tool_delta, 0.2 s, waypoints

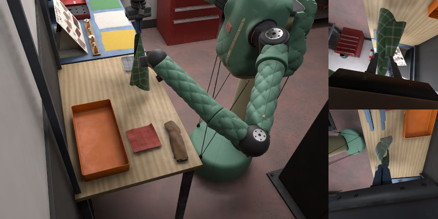R -86 734 1235, 0 100 0, -90 0 -44, 2. L -41 842 1132, -24 62 75, -96 -2 -29, 28. Base. Camera 2011, 4 72 70, 100 -5 0

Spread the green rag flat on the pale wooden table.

R500500500500500500498 B500500500
